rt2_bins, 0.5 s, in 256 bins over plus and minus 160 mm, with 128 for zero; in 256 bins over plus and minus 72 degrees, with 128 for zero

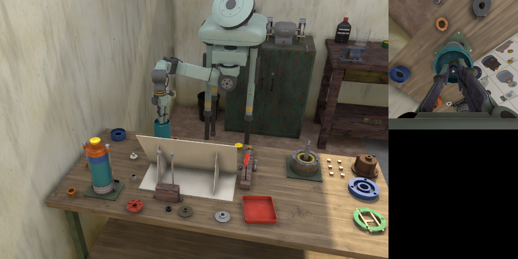R 627 -299 218, 0 0 -100, 62 78 0, 17. Base. Camera 2136 208 1142, -83 -18 -53, -21 98 0

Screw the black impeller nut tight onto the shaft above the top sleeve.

0 130 129 128 128 128 58 237 128 128 128
